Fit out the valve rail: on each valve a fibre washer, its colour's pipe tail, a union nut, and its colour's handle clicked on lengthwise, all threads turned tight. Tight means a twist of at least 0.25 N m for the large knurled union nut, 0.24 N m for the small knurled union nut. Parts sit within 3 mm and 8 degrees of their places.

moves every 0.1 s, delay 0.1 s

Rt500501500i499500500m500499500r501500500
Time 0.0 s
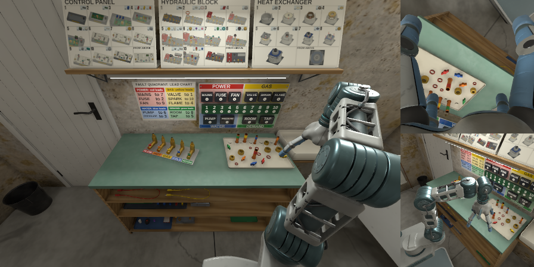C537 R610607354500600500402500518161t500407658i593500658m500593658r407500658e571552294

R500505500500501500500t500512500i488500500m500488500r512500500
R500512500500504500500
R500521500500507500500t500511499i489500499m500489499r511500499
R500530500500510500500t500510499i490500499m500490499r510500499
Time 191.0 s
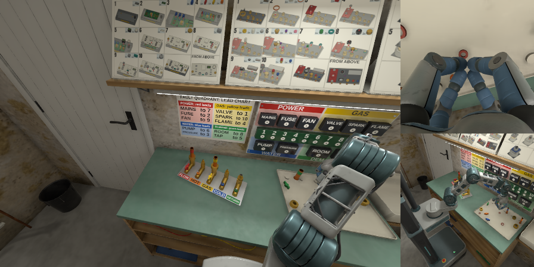C537 R661664361500600500475500597008t500486658i513500657m500514657r486500657e609572317

R502510501
hold
hold
hold
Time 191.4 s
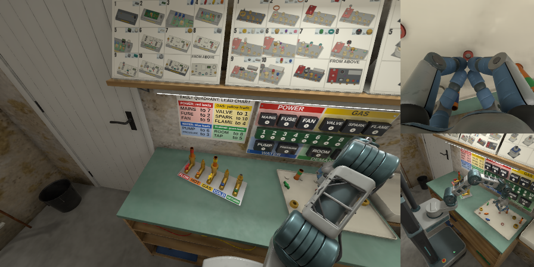C537 R663668361500600500475500597008t500486658i514500658m500514657r486500657e612575318

R499500500
hold
R500503500
R499509500
R499515500
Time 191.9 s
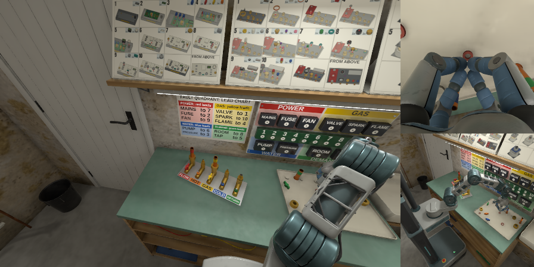C537 R663668361501600500475500597008t500486658i514500658m500514657r486500657e612575318

R499519500
R499519500
R499515500
R500509500
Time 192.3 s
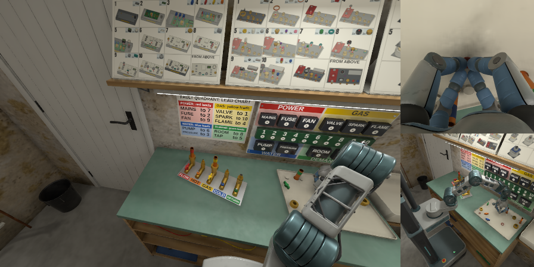C537 R662675361500600500475500597008t500486658i514500658m500514657r486500657e613577320

R500504500
hold
Rt500505500i495500500m500495500r504500500
hold
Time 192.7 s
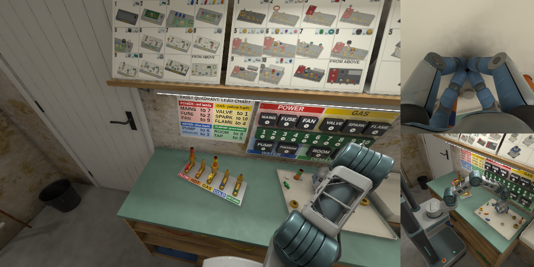C537 R662678361501600500475500597008t500487658i514500658m500514657r487500657e614578320

Rt500506500i494500500m500495500r505500500
Rt500506499i493500499m500493499r506500500
hold
Rt500512493i482500490m500483490r516500491
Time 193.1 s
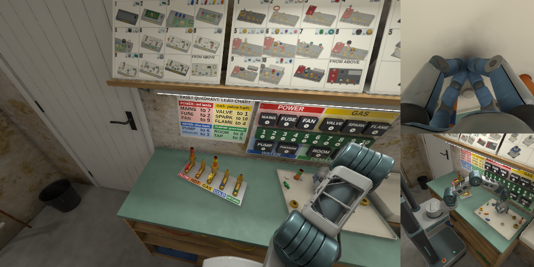C537 R662677361501600500475500597003t500489659i512500660m500511659r488500659e613578320

Rt500522487i468500479m500469480r530500480
Rt500528480i460500468m500461469r538500469
R500502500t500528481i461500469r537500470
R500499500m500462470
R500494500r537500471
R500489500t500526483i464500473m500464473r534500474
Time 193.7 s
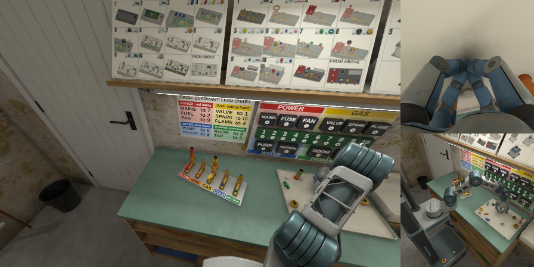C537 R662677361500600500475500597000t500491659i509500659m500510659r490500658e613578320

R500486500t500521487i470500480m500471480r528500481
R500487500
R500489500
R500493500
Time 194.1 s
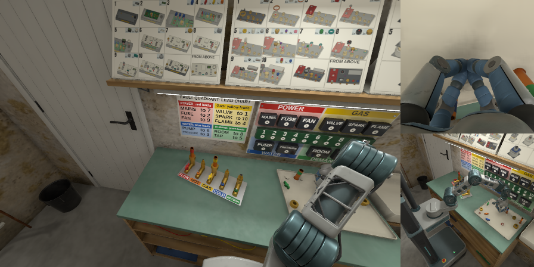C537 R662671361501600500475500597000t500491659i509500659m500510659r490500658e612576319

hold
hold
hold
R500493500
R497485499
